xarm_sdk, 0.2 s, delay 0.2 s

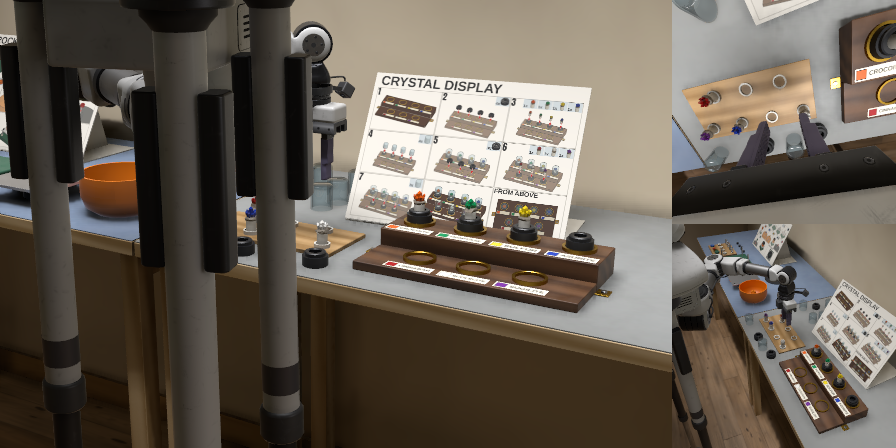R 635 -54 932, 1 0 -100, -27 -96 0, 42. Base. Camera -992 -513 1355, 93 24 -29, 25 -97 0
arm.set_servo_cartesian([635.0, -54.0, 932.5, 179.9, -0.4, -15.4])
arm.set_gripper_position(322)
base.move(0.0, 0.0, 0.0)

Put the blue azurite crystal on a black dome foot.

arm.set_servo_cartesian([632.1, 37.4, 915.0, 180.1, -0.3, -15.3])
base.move(0.0, 0.1, 0.0)
